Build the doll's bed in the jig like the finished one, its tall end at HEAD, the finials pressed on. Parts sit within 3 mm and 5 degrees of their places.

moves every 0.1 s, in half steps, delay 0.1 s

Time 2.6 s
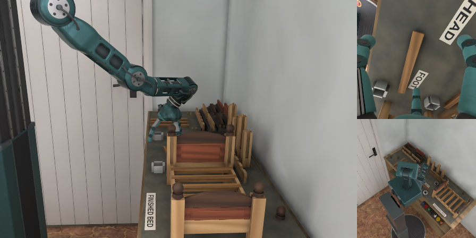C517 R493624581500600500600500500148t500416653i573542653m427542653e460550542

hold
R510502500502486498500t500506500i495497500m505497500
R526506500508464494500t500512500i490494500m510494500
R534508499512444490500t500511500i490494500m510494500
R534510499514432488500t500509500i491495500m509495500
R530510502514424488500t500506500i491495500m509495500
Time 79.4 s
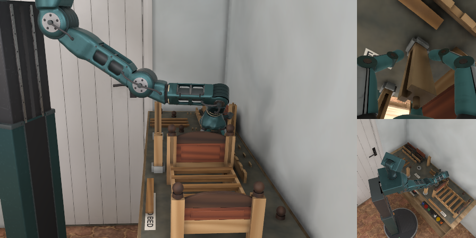C517 R534617541499600503514503401051t500466652i529517652m470517652e471553529

R500406500
R502416500
R508432498498498496500
R526440492498496484500
R546442481496494474500
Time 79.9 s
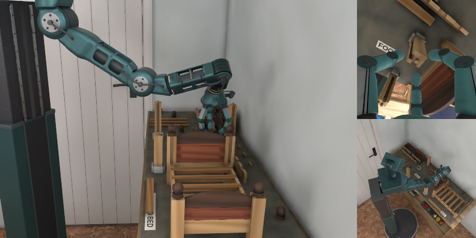C517 R535596541501600502514502401052t500466652i529517652m470517652e472552529

R561436463491488462500
R571430449489480454500
R573430439485476450500
R571432431479472448500
R565436425475468448500
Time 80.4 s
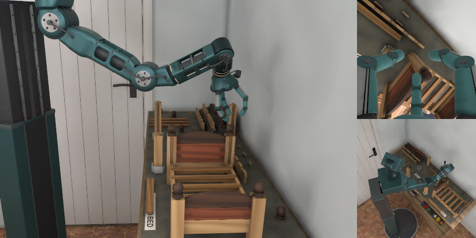C517 R552578530537593497526486404052t500466652i529517652m470517652e475546525

R559438425469466450500
R549442423465462453500
R539446421461458455500
R527456422455454459500
R515464424449452463500
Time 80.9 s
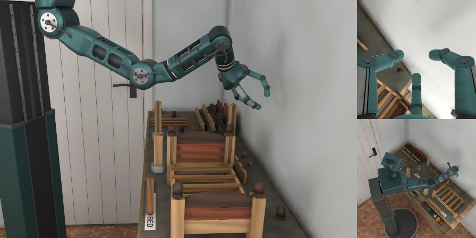C517 R568561509576565494541446427052t500466652i529517652m470517652e475543516

R501472428446448469500
R487480432444444475500
R473488434442442481500
R461498439442442487500
R451508441442442493500
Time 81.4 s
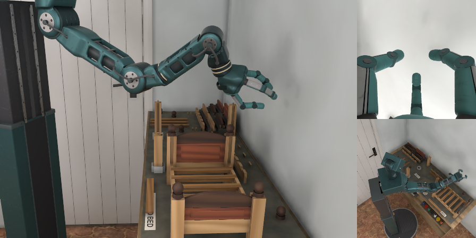C517 R568553492590543508544412479052t500466652i529517652m470517652e470545505

R441516439440442499500
R429522435440442505500
R421526433442442511500
R415530429444446515500
R413530427446448517500
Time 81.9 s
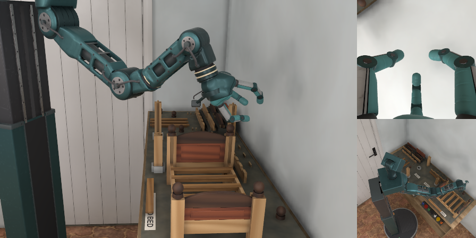C517 R552557475580552530533420550052t500466652i529517652m470517652e463547495

R411530425450452519500
R411528425454456521500
R411524425458460525500
R411520423460464527500
R409518423462466527500
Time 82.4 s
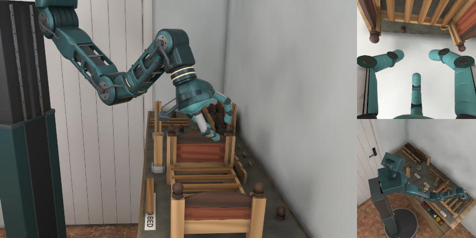C517 R525566452551581529509461592052t500466652i529517652m470517652e456549488

R407516425464468529500
R405512429466470531500
R405508431471474532500
R407502435475476534500
R415500443479478532500
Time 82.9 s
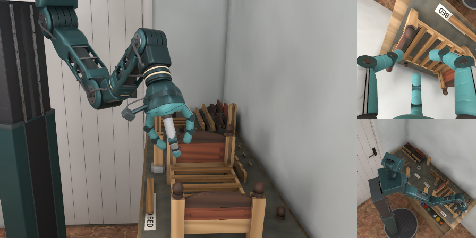C517 R498570431520597511487491599052t500466652i529517652m470517652e449551482

R435498457484484524500
R458500473490490516500
R482500490
R496500498
hold
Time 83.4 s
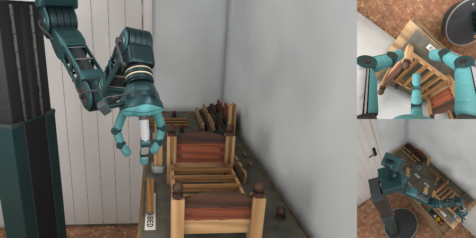C517 R483571421500600500475500597052t500466652i529517652m470517652e445552480

hold
B498500502
B491500513
B479499530
R496496506 B467499547
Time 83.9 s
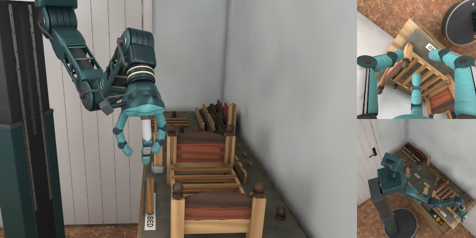C517 R483571422500600500474500597052t500466652i529517652m470517652e444552481

B459498557
R492494506 B456497563
B457497561
R502502498 B463498551
B473499537
